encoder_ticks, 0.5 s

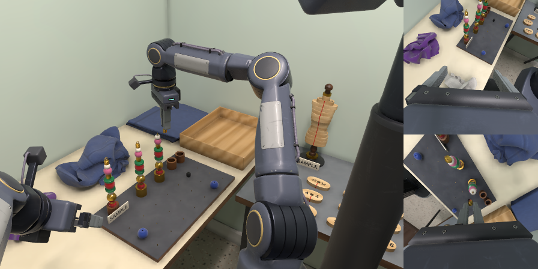R joints 53 32 52 66 -45 91 122, 476 -477 1009, -1 0 -100, 76 -65 0, 10. L joints -6 21 23 104 8 39 -56, 441 -32 1028, 18 -63 -76, -96 -27 0, 110. Torso joints 458. Camera 35 284 1489, 33 -80 -51, -91 -40 3
2653,2409,2643,2795,1538,3084,3442,10,1983,2283,2306,3235,2139,2488,1414,110,458

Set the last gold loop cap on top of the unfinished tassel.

2634,2422,2636,2757,1532,3103,3431,0,1983,2283,2306,3235,2140,2488,1413,110,458
